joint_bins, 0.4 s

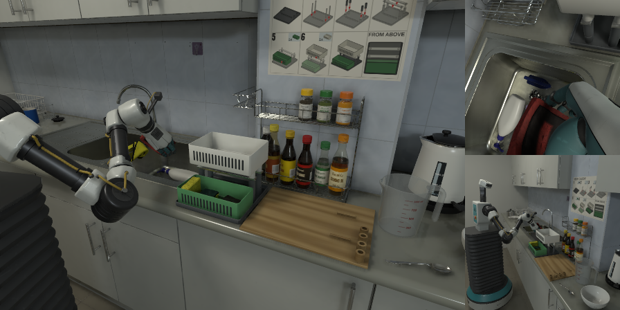R joints 12 45 128 30 -93 143, 504 -366 992, 76 41 -50, 2 -79 -62, 96, tips 15 -22 118, 21 97 127, 4 105 125, -13 99 121, -28 97 106. Torso joints 309. Base. Camera -502 -878 1376, 90 20 -38, 22 -98 -1

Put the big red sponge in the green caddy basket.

128 129 128 129 129 129 255 128 128 128 128 128 128 128 128 128 128 128 128 128 128 128 128 133 153 92
